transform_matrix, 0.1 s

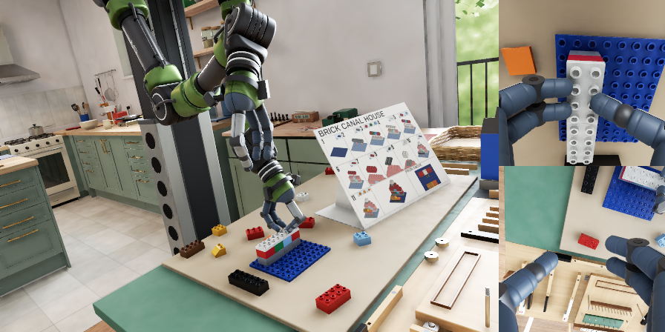R 601 -320 316, 0 0 -100, -33 94 0, 45, tips 0 -32 145, 12 30 146, -12 31 146. L 489 -148 63, 2 1 -100, 100 -7 1, 15, tips 0 16 128, 12 -16 131, -12 -16 130. Base. Camera 1059 -767 467, -71 66 -25, 71 69 -17
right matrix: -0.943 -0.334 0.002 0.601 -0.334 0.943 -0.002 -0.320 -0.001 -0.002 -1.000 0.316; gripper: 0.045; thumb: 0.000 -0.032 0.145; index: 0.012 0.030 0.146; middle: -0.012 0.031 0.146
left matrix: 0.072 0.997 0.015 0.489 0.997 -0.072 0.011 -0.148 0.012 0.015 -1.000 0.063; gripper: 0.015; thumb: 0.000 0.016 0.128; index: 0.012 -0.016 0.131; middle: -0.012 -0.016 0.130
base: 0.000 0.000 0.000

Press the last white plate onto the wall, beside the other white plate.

right matrix: -0.943 -0.334 0.002 0.600 -0.334 0.943 -0.003 -0.320 -0.001 -0.003 -1.000 0.316
left matrix: 0.073 0.997 0.015 0.489 0.997 -0.073 0.012 -0.148 0.013 0.014 -1.000 0.061; gripper: 0.000; thumb: 0.000 0.006 0.123; index: 0.012 -0.007 0.127; middle: -0.012 -0.007 0.127
